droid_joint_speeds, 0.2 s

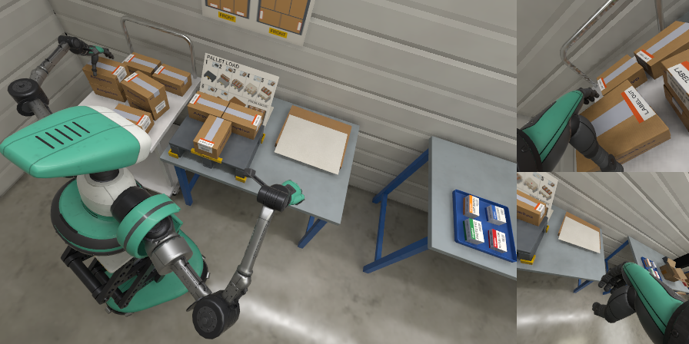R joints 99 103 -49 116 -84 88 -160, 403 -440 365, 0 1 -100, 100 -8 0, 30, tips 15 24 125, 21 70 125, 4 70 125, -12 70 122, -28 72 109. L joints 39 93 -28 61 98 -53 -8, 470 731 171, 0 0 -100, -92 -39 0, 96, tips 15 26 115, 21 -119 116, 4 -120 117, -13 -120 114, -29 -117 92. Torso joints 165. Base. Camera 15 -555 1160, 45 26 -85, 64 -76 11

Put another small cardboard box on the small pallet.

[0.00, 0.00, 0.00, 0.00, 0.00, 0.00, 0.00, 0.68, 0.000, 0.000, 0.000, 0.000, 0.000, 0.000, 0.000, 0.000, 0.000, 0.000, 0.000, 0.000, 0.000, 0.000, 0.000, -0.04, -0.03, -0.07, -0.01, 0.05, 0.11, -0.02, 0.00, 0.000, 0.000, 0.000, 0.000, 0.013, 0.010, 0.000, 0.013, 0.010, 0.000, 0.013, 0.010, -0.004, 0.009, 0.010, 0.000, 0.000, 0.000, 0.00]
